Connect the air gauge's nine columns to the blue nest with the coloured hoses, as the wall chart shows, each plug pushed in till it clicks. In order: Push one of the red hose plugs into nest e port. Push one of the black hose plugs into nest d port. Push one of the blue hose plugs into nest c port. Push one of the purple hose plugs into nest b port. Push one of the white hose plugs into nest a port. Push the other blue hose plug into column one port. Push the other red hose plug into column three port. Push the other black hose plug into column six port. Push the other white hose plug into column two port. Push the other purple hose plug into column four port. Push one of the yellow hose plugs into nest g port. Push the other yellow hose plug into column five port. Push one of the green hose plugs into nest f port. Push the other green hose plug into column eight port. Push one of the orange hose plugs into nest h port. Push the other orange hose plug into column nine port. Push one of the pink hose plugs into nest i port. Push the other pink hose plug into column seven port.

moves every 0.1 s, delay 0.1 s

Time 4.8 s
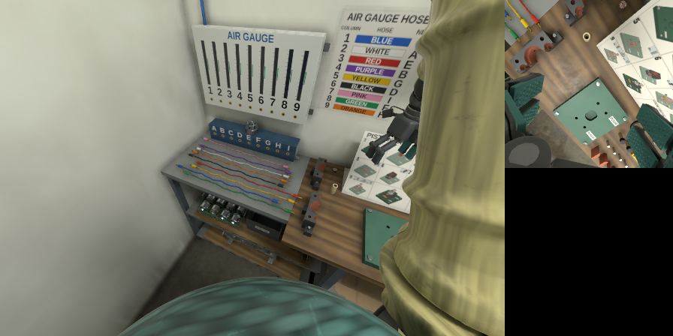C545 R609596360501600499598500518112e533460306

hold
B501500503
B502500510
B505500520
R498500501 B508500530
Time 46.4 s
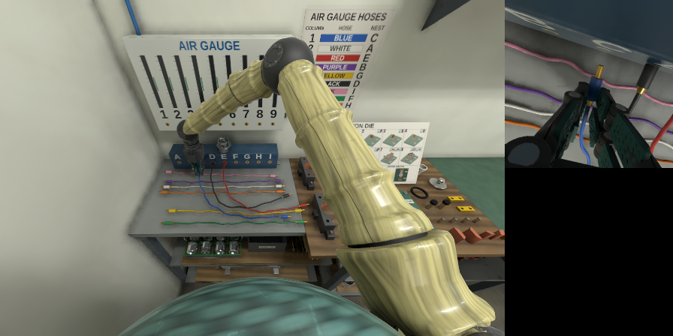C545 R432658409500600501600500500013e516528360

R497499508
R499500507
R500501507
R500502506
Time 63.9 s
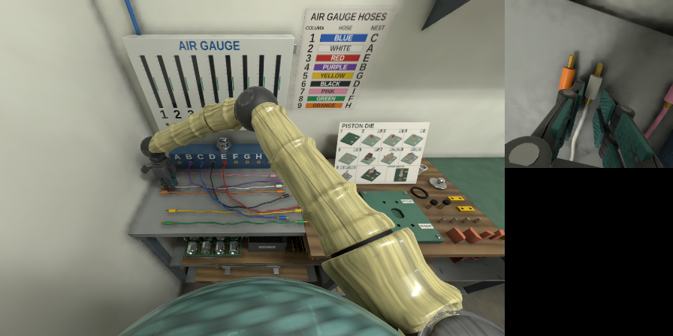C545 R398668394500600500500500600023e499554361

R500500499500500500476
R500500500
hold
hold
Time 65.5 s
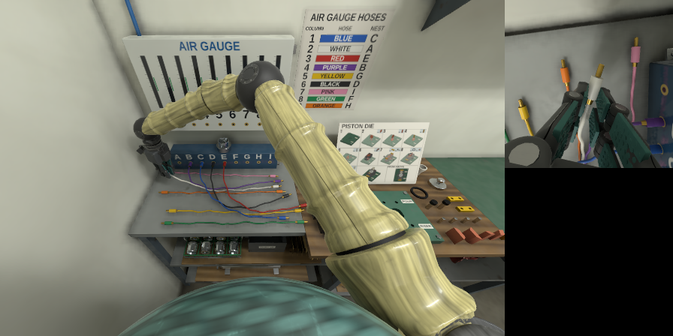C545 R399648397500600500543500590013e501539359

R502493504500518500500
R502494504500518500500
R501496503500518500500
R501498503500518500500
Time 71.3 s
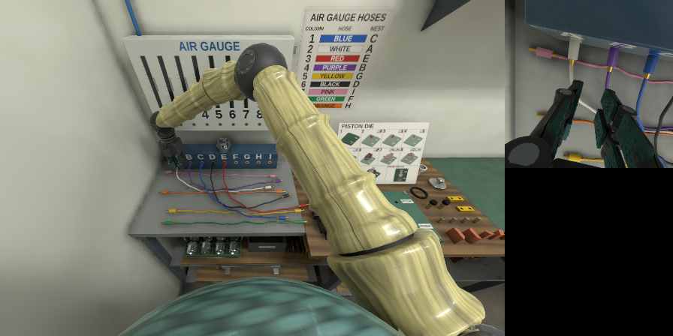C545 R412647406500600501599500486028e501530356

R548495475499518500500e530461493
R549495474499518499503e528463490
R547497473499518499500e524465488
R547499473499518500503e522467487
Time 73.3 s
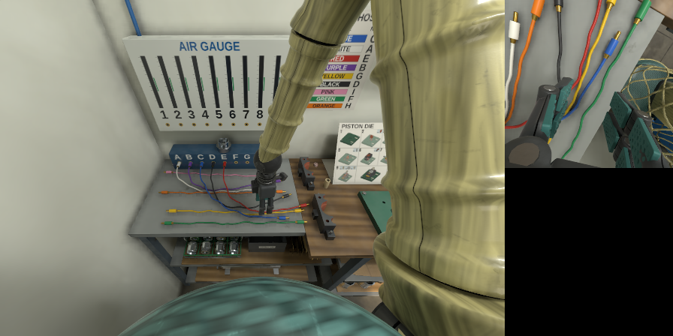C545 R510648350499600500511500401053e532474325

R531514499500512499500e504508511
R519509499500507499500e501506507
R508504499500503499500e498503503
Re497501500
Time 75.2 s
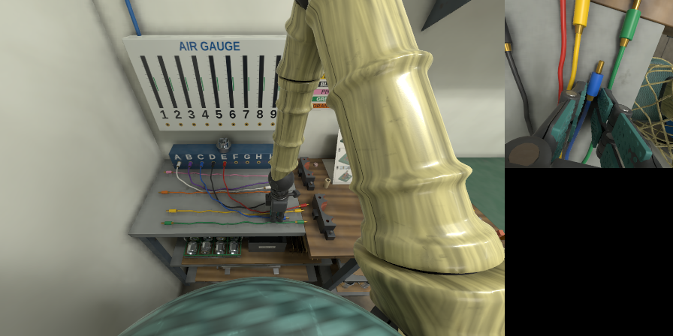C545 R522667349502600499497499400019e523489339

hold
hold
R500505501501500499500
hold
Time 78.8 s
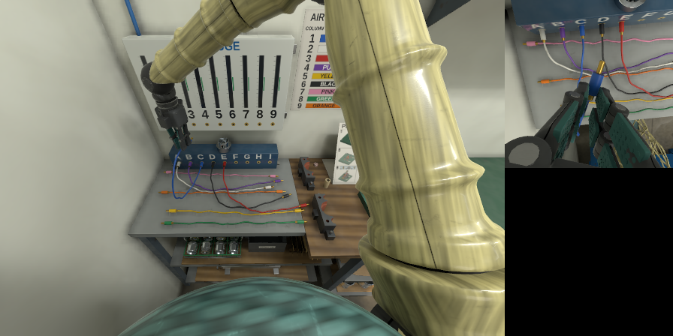C545 R429600390503600504594499465013e522488337

R452492520502481501500e468528511
R457496524502484500500e468531511
R463503528501486500500e470533512
R476511531501491501500e477532512
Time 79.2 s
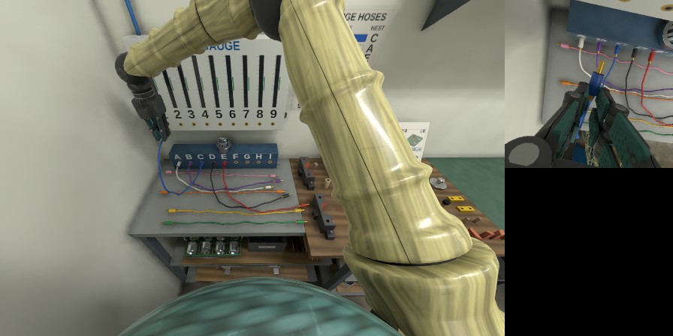C545 R408597400501600505600499491013e508500342

R488517531501496501500e485528511
R497516525e492522509
R500511516
R500506507
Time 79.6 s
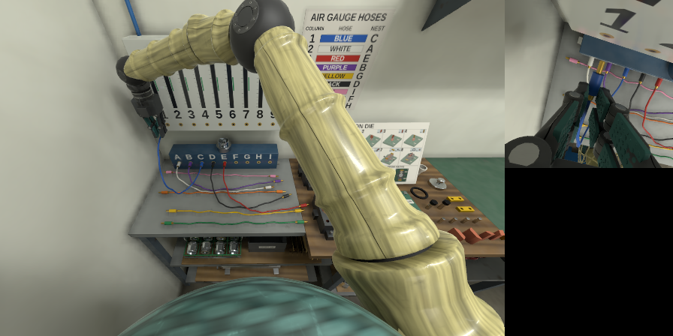C545 R402603412500600505600500500013e500513347

hold
hold
R501499500
hold
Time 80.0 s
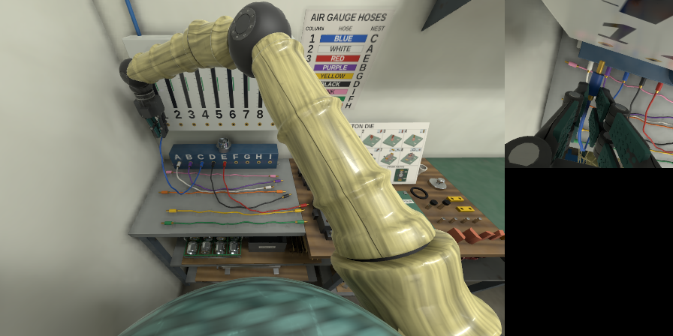C545 R402604414500600506600500500013e500514348

hold
hold
R501500500
hold
hold
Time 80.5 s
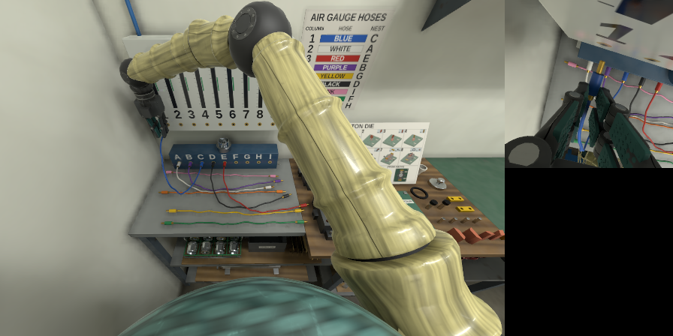C545 R402604414500600506600500499013e500514348

hold
R497499504
R496498508499499500500
R497499509
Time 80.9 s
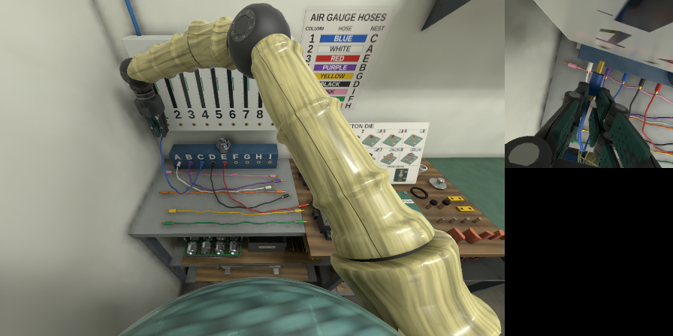C545 R401604415500600506600500500013e499515348

R499500508
R500502506
R499503506
R499502506
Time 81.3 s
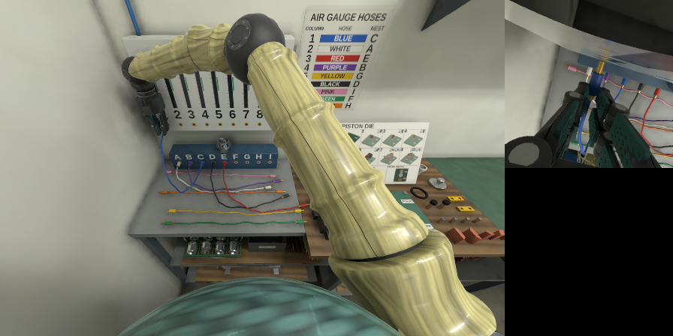C545 R401604419500600505600500500013e497518349

R500500506
hold
hold
hold
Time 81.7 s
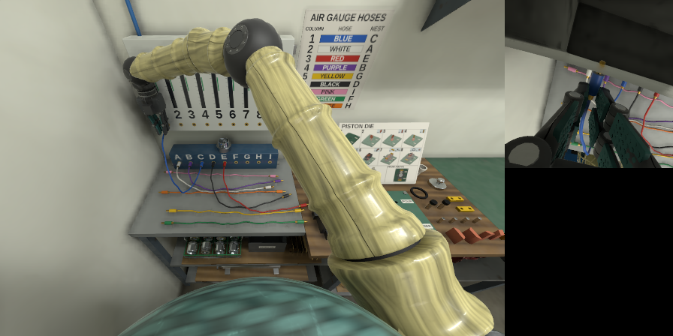C545 R401605420500600504600500500013e497520350

hold
R499498506
R499497508
R500498508
R500502504501500500520
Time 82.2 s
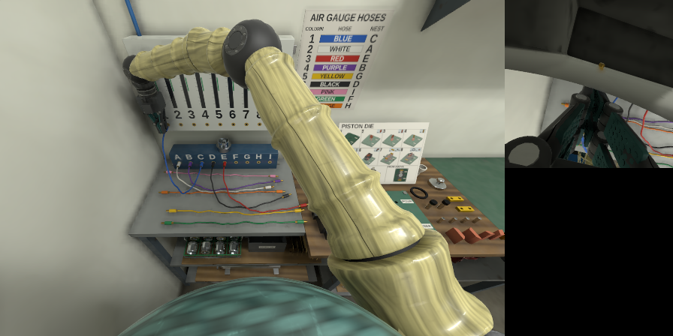C545 R401603421500600505600500500000e496520350

hold
hold
hold
hold
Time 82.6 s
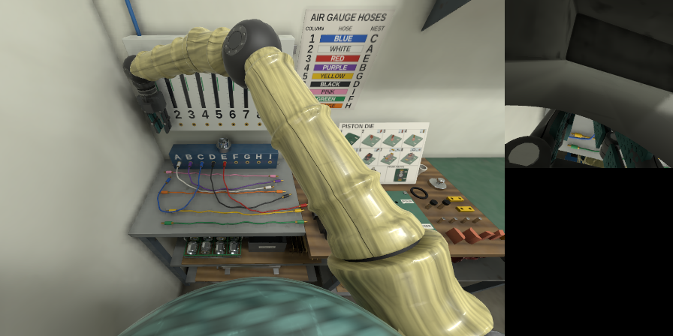C545 R401604422500600506600500500026e496520349

hold
hold
R500504499502500500500
R500507498505500500474
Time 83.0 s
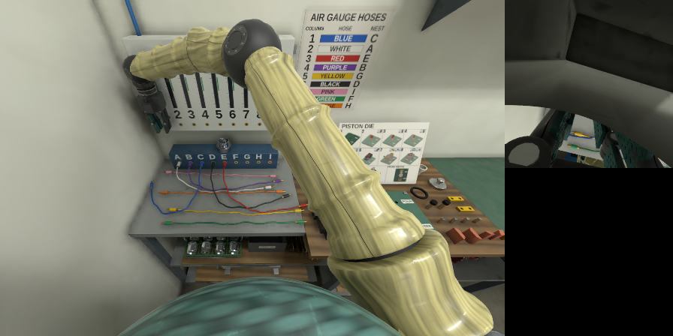C545 R401604422500600506600500500026e496520349

R500505497504500500500
hold
hold
hold
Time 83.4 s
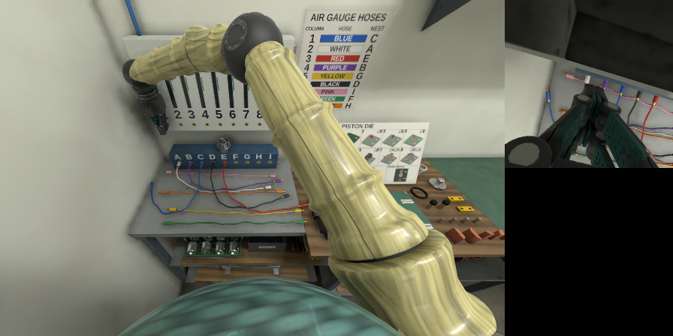C545 R401606421500599511600500500000e496518348

hold
R500500499
hold
hold
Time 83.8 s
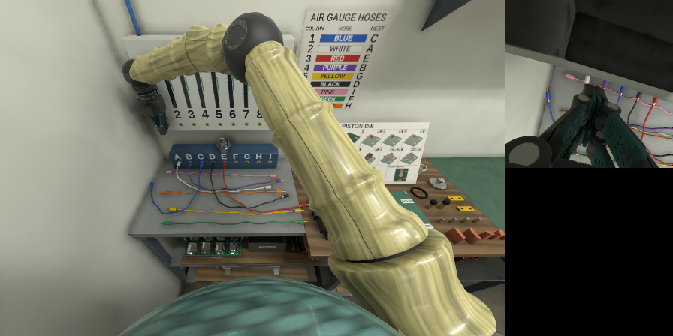C545 R401606421500599511600500500000e497518348

R496513482499494500510e505500502
R492527464498488500520
R490533455498485500500
R491531456498485500513
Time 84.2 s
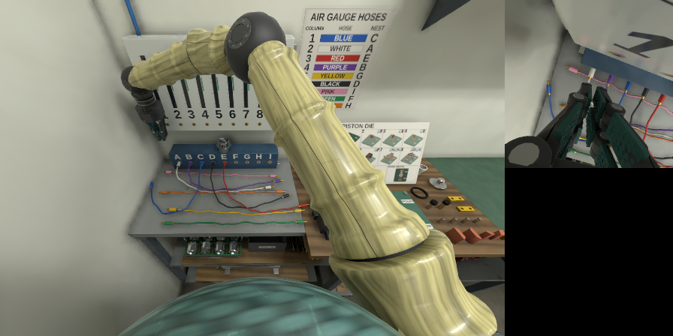C545 R399612414499600509600500509017e498517349

R491532456498485500500e499502501
R491533457498485499510e497506502
R491532457497485499500
R491532457497486499510
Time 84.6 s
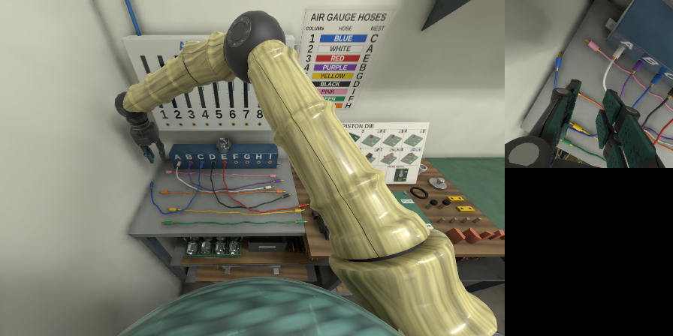C545 R395625395498600507595500531039e497518348

R491532457498486499500
R491534459498485499506e489515501
R490538465497484499500
R490540473497484499500
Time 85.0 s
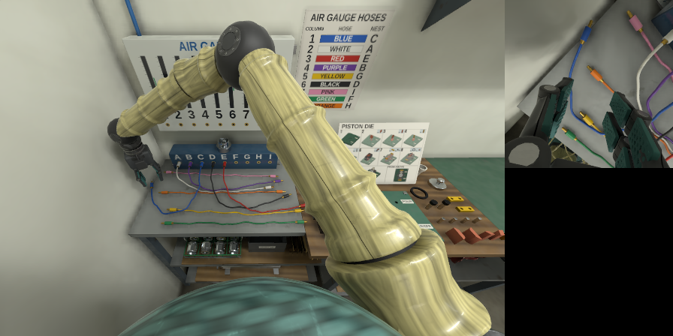C545 R391639377499600503586499551055e493522348

R492531486498488499500
R495519495499493499500
R498508498
R500502499500499501500
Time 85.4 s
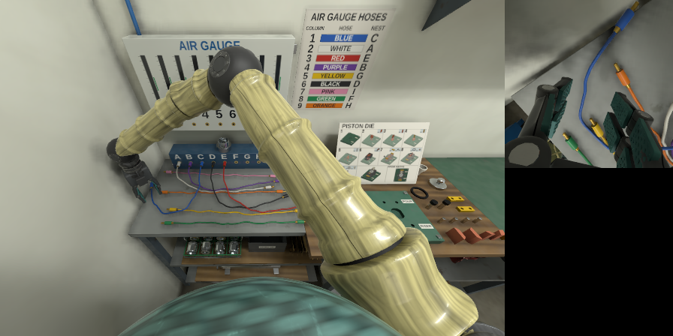C545 R388653369500600500576500565055e487531349

hold
R501500500500500500500
R500502500500500500482
R496512502500499500500e497514504
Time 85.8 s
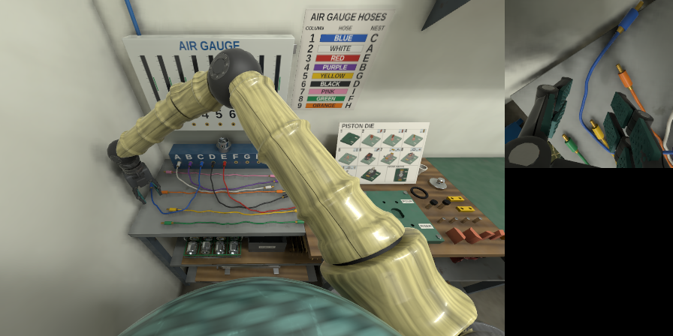C545 R387653369500600500575500566055e487531349

R493522503500498500471
R493527503500498500500
R495524503500499500497
R497520501
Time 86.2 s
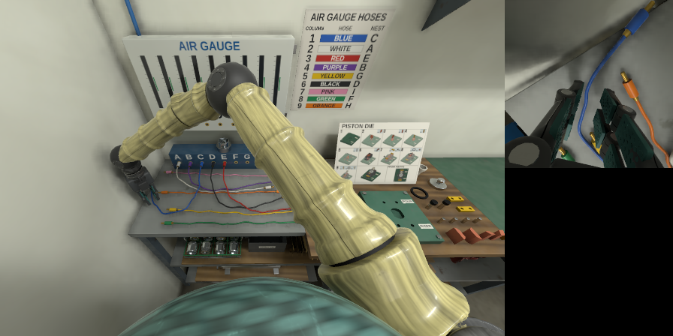C545 R385662370500600500574500568026e485538350

R498518500
R499511500
hold
hold
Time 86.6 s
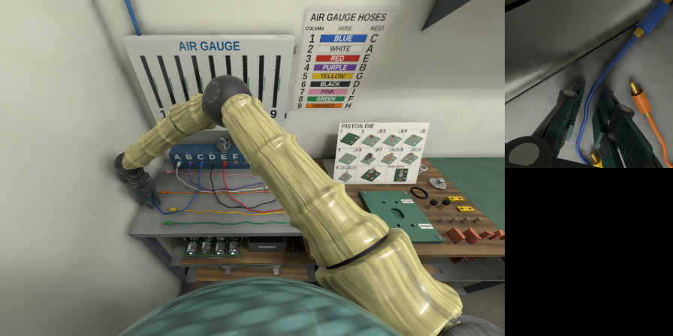C545 R384669371500600499573500568022e482544350

R501499499500499500478
R500500500
R500500500500500500500
R500500500
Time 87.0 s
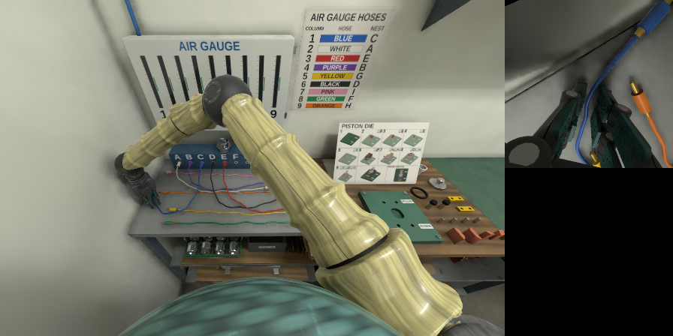C545 R384669371500600500573500569008e482544350

hold
hold
R505492495
R511485489500499500500e511483502
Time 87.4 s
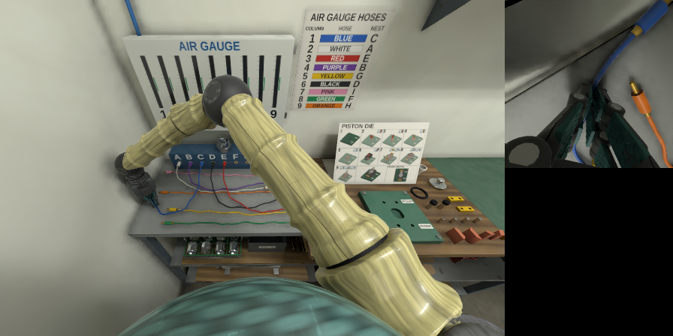C545 R384669371500600500573500568005e482544350

R516485485500496500500
R518492482500493500500
R518497482500492500500
R518499482500491499500
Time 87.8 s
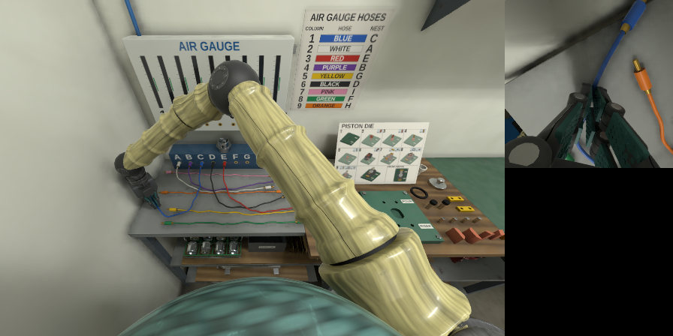C545 R390664365499600500569500572005e487535351

R518499482500491499500
R519500482499491500500e513492504
R516500485499492500500e512494504
R512500489500494500500e508495502
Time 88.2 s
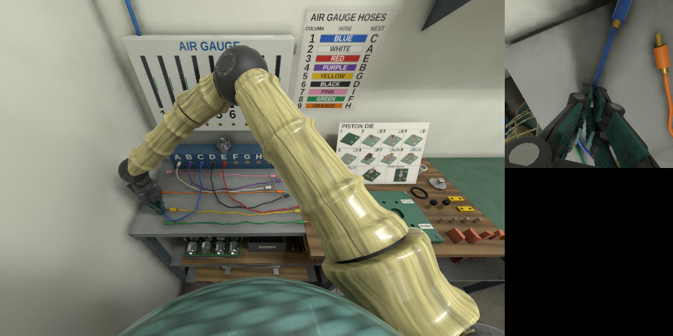C545 R398664357500600500559500581005e492530351

R507500493500496499500e504497501
hold
hold
R500500500
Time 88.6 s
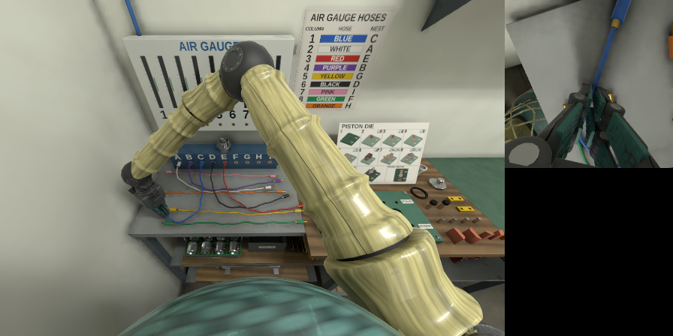C545 R401664354500600500554500584005e494529352

hold
hold
R505500500500503500500
R512501501500507500500
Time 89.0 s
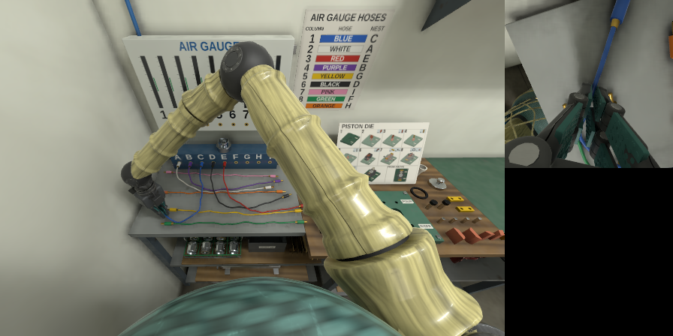C545 R401664354500600500554500584005e494529352

R516501502500509500500
R517501502500509500513
R512500501500507500500
hold
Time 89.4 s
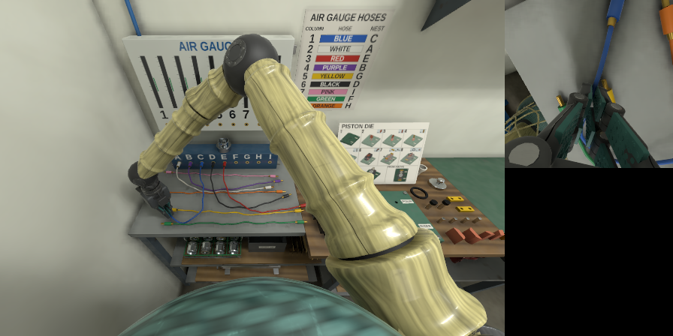C545 R407664354500600500563500578008e496525352

R500500499
hold
hold
R500500500
